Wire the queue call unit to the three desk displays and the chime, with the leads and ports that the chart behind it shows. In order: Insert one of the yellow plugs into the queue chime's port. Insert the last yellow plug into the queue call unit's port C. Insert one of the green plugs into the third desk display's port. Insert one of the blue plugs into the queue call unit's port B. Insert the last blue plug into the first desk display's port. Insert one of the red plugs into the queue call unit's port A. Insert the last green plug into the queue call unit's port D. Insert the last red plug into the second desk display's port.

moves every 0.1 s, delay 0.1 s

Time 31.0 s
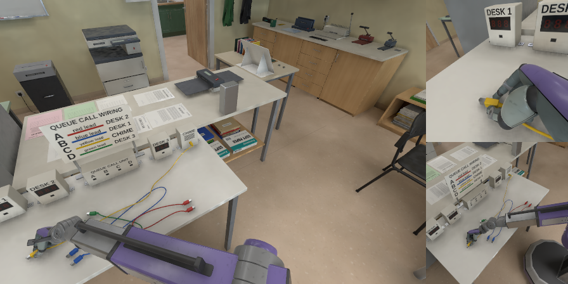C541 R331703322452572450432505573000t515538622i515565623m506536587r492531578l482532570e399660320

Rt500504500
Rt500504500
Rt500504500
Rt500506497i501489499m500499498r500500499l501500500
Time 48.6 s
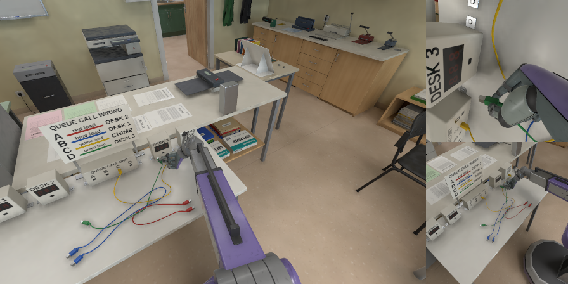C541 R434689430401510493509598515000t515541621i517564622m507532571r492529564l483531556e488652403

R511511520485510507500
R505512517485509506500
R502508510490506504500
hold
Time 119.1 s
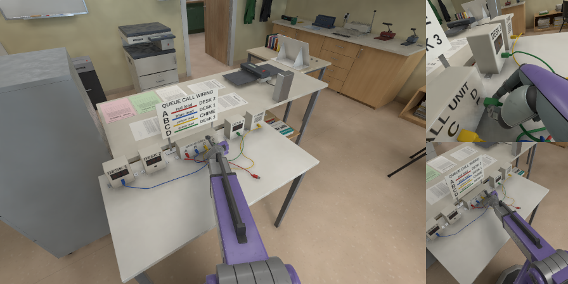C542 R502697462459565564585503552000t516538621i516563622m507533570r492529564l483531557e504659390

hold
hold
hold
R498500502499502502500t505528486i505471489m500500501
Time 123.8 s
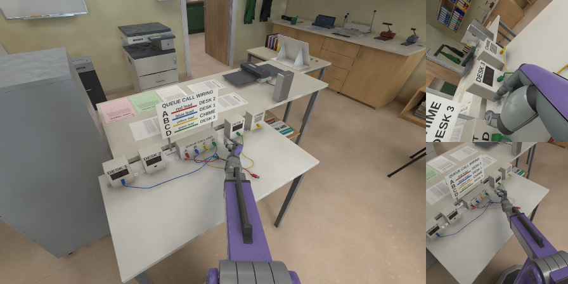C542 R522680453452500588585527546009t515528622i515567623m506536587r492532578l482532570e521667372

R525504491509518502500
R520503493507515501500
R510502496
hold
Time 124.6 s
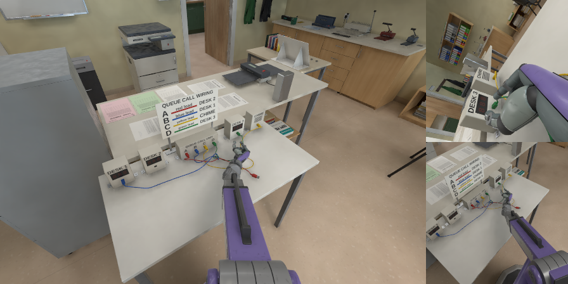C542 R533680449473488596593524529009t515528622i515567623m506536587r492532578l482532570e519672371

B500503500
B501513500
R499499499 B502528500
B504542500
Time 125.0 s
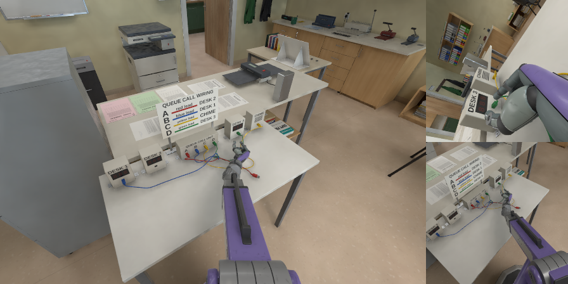C542 R532679448474488596593524528009t515528622i515567623m506536587r492532578l482532570e515670369

B504553500
B505558500
B505558500
B504552500
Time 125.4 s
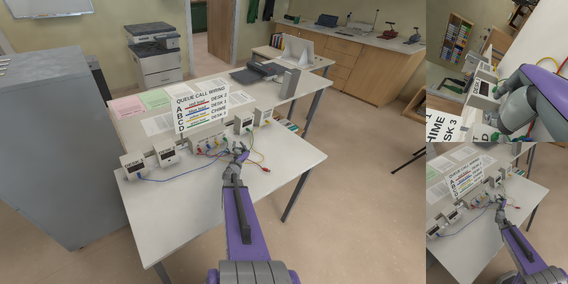C541 R528679446474488596593524529009t515528622i515567623m506536587r492532578l482532570e512671366

B503542500
B502528500
B501513500
hold
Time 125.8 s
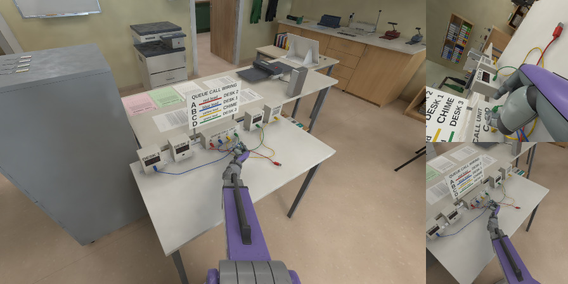C541 R532677447475488596593524528009t515528622i515567623m506536587r492532578l482532570e518669369

hold
hold
hold
hold
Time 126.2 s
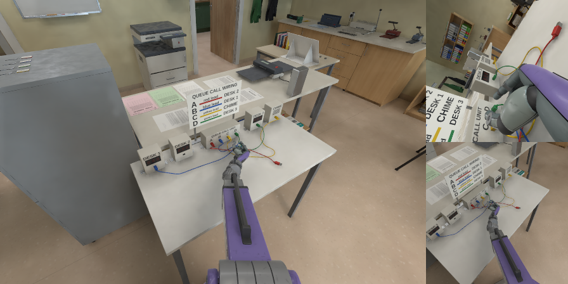C541 R533677448475488596593524528009t515528622i515567623m506536587r492532578l482532570e518669370

hold
R510501497502507500500
R519502493504515500500
R523504492504519501500
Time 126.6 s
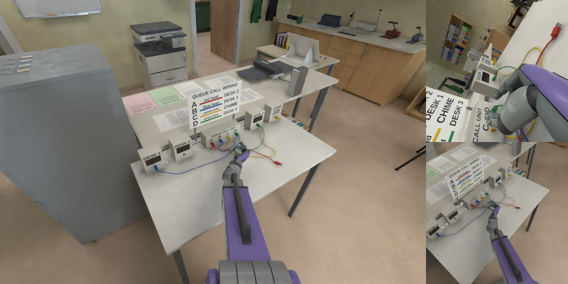C541 R536677447481486597595523522009t515528622i515567623m506536587r492532578l482532570e518670370

R522504492503520501500
R521504493501520501500
R520504493500519501500
R519503494499519502500
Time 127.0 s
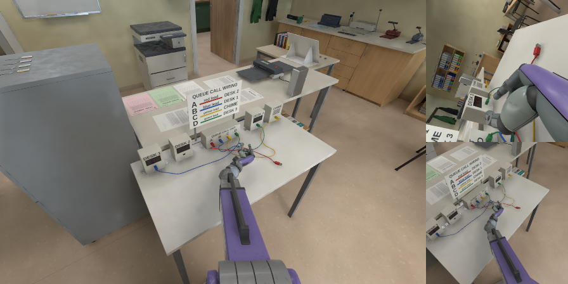C541 R546679444508483598597524496009t515528622i515567623m506536587r492532578l482532570e514673375

R518503494498520502500
R517503495496520503500
R516503496496519504500
R515502496495519504500
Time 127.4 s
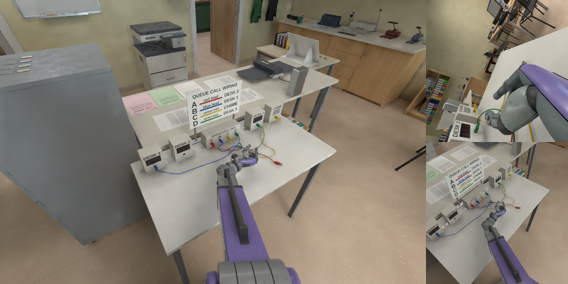C541 R554681441535488593591526469009t515528622i515567623m506536587r492532578l482532570e512672382

R515503496494518505500
R515503496494518506500
R514502497494518506500
R513502497493517507500
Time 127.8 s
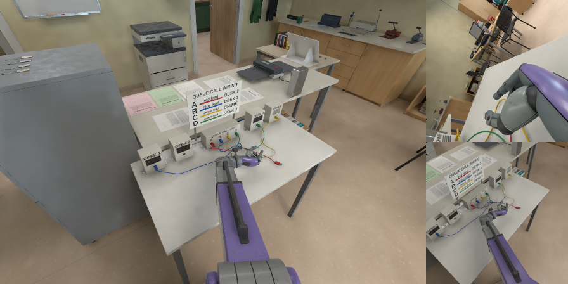C541 R561683439558498581578529445009t515528622i515567623m506536587r492532578l482532570e511669393

R512502498492516508500
R511503498492515509500
R511502499492515509500
R511502498492515510500
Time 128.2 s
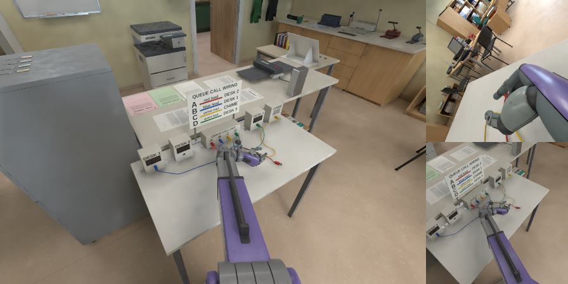C541 R567685437574515565560530425009t515528622i515567623m506536587r492532578l482532570e513663404

R510502498491514510500
R510503499491513511500
R509503499491512512500
R508503499491512512500
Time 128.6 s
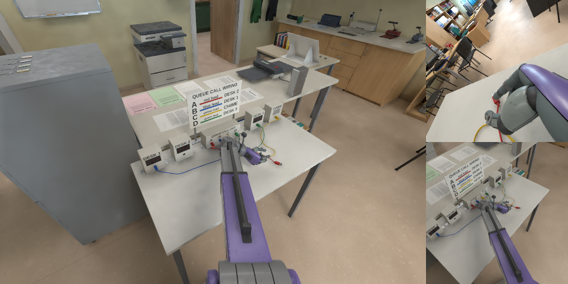C541 R571687436582534546539527412009t515528622i515567623m506536587r492532578l482532570e519658415

R508503500491511512500
R507504500491511513500
R507503500491510514500
R506504500490509514500
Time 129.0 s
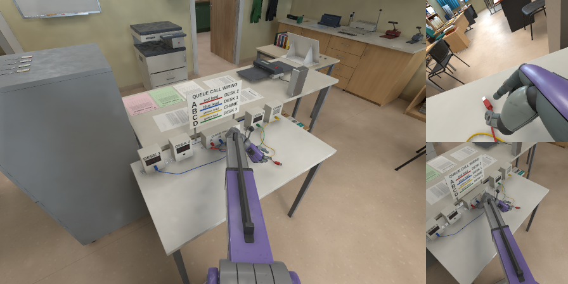C541 R574689435579554527519520404009t515528622i515567623m506536587r492532578l482532570e527653425

R505505500490508514500
R505505500491508515500
R503504501492507514500
R502503500495505509500
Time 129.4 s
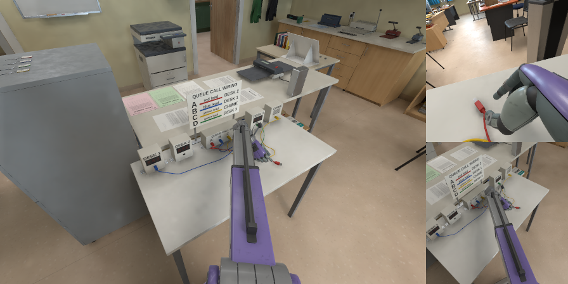C541 R576692435568573510505509401009t515528622i515567623m506536587r492532578l482532570e536651434

hold
hold
hold
hold
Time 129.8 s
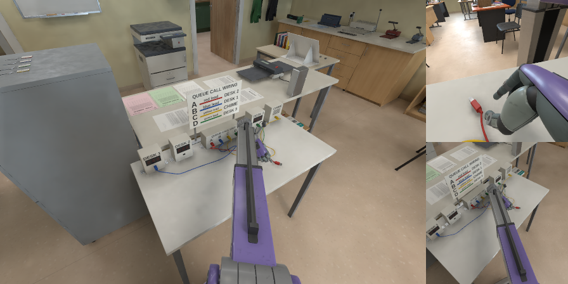C541 R576693435564576506501506400009t515528622i515567623m506536587r492532578l482532570e538650435

R512502500500503502500
R524505501500506503500
R526509501500506503500
R519512500500505503500
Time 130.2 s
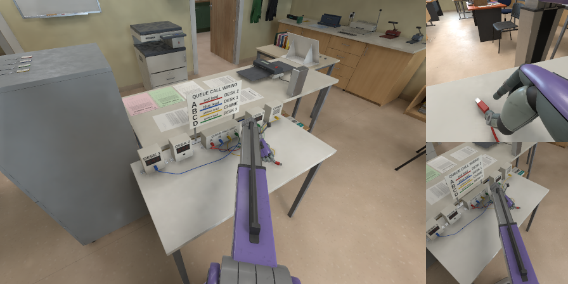C541 R583695435562578502495506400009t515528622i515567623m506536587r492532578l482532570e546652438

R511514499
R505513499
R501507499500500500500
hold
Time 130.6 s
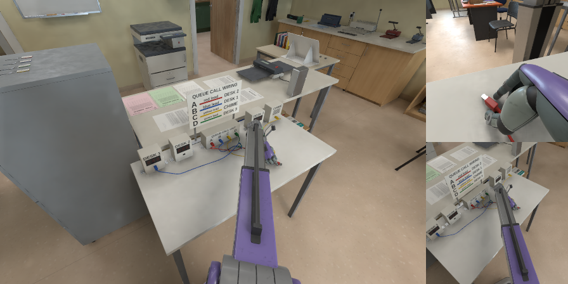C541 R586701435561579500492506400009t515528622i515567623m506536587r492532578l482532570e550656439

hold
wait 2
R500500500500500497500t500504500i500496500
R500500500500500495500t500505500i501494499
R500501499t500505500
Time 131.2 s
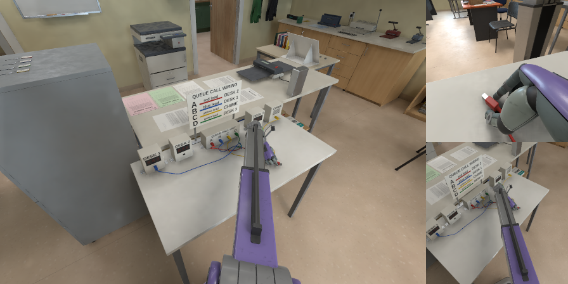C541 R586701435564577500492506400005t515530622i516564622m506536587r492532578l482532570e549657439

R500501499t500505500
Rt500505500i500502500
R500501500t500503499i499504501
R500500501t501508496i501495499m500499497r500499497l501500498
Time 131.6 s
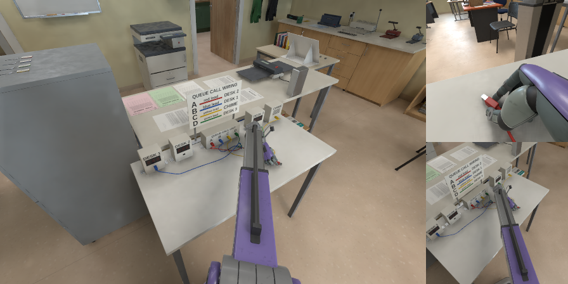C541 R587701435564577500492506400000t515535622i516564622m506536587r492532578l482532570e549658439

Rt502515493i502487497m500498496r500499496l501499496
R500499501t502516493i503484495m500498496r500499496l502499496
R500499501i502485496m500498496r500499496l502499496
Rt502513495i502485496m500498496r500499496l502500496
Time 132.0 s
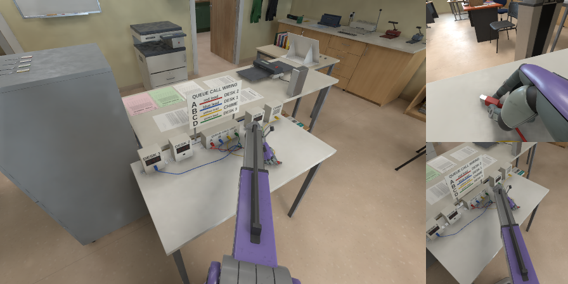C541 R587701436564577500492506400000t515539620i516562622m506534583r492530574l483531565e549658440

Rm500499496r500499496l501499496
Ri502484496m500499496r500499496l501499496
Rt502515494i502483495m500499496r500499496l500499496
Rt502516494i503482494m500499496r500499496
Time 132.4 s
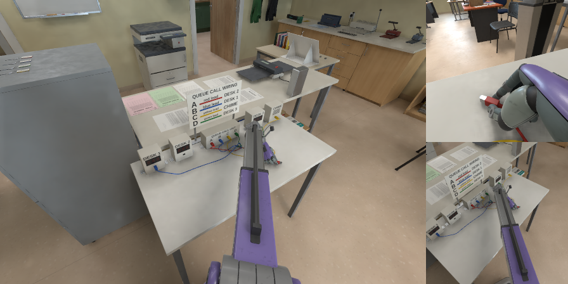C541 R587701436564577500492506400000t515538620i516561622m506533577r492529570l484530560e549658440

Rt502517494m500499496r500499496l500501498
R499496499501499499500t503517494m500499496r500500496
R497485498505497497500
R495473497510495494500m500500497r500500497l500501499
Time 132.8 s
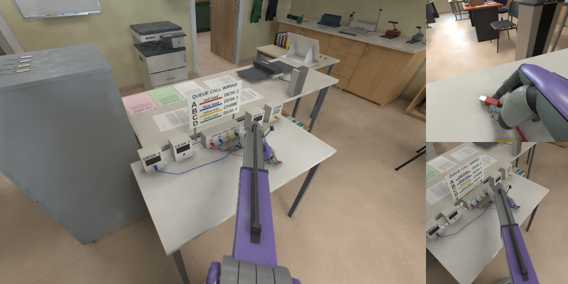C541 R586699436565576503494509401000t515539621i517562622m507532573r492529566l483531557e548656438

R491469496513492492500
R488471496514491492500
R485476495515490492500t504517493i502481494m500501498r500500498
R483479495515489492500
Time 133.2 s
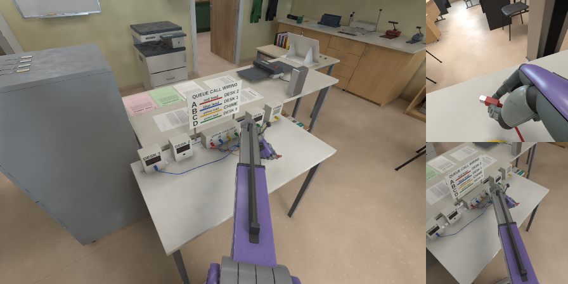C541 R582687436572565526508528404000t515539621i516562622m507532571r492528564l483531556e538645425

R482482495514488492500
R481485496514488492500
R480488495514488493500
R479489495513487494500
